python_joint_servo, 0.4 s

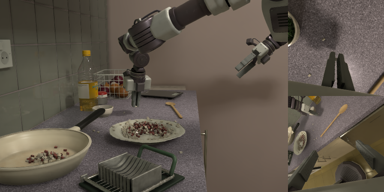R joints 36 61 -45 134 -52 -18 -72, 429 -124 178, 37 64 -67, 58 -72 -37, 104. L joints 59 34 -57 61 -72 -31 -85, 628 291 31, 24 -3 -97, -11 -99 0, 7. Torso joints 892. Camera -456 853 318, 86 -48 -19, -49 -87 -1
right.servo_j([0.629, 1.065, -0.794, 2.341, -0.901, -0.307, -1.256])
right.gripper.move(0.104)
left.servo_j([1.022, 0.598, -1.001, 1.073, -1.263, -0.543, -1.482])
left.gripper.move(0.007)
torso.move(0.892)

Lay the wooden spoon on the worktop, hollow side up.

left.servo_j([1.034, 0.600, -0.997, 1.081, -1.287, -0.543, -1.466])
left.gripper.move(0.009)
